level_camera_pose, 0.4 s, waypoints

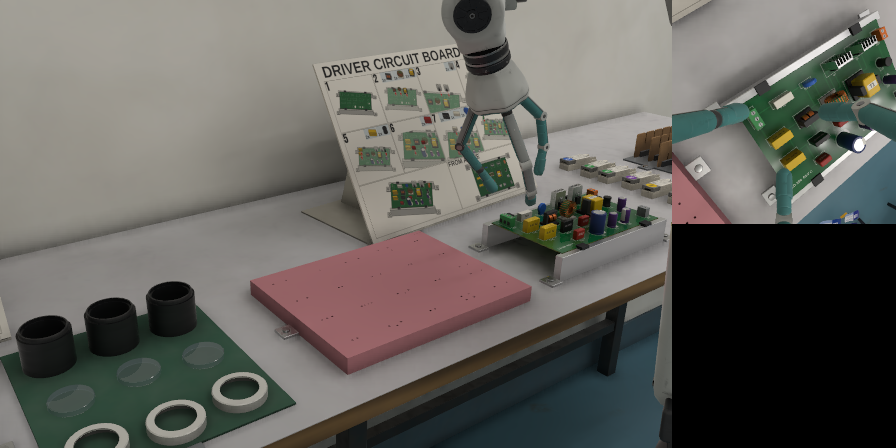R 273 351 995, 34 91 22, 87 -22 -45, 68, tips 0 -41 199, 35 20 199, -35 20 199. Base. Camera 457, 0 38 92, 100 0 0
R568588499534591522587478455068t500500500i500500500m500500500 B500500500

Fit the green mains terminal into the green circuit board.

R570570492504600502591497458070m499501500
